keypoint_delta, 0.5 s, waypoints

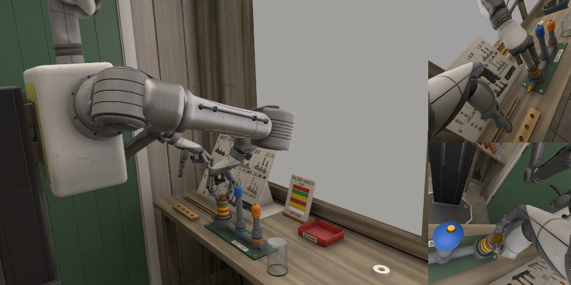R -2 455 1195, 1 100 1, -100 1 9, 21, tips 16 32 133, 26 69 135, 6 70 135, -11 46 60. L -99 403 1318, 5 100 0, -100 5 -3, 104, tips 9 10 133, 26 -112 135, 6 -113 135, -11 -43 71. Base. Camera 585, -1 21 98, 100 7 0

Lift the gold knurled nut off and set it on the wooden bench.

R499499503479500516519500477t500515496i498491498m500492497r500501500 L500500500499500500499500500t500500500i500500500r500500500 B500500500
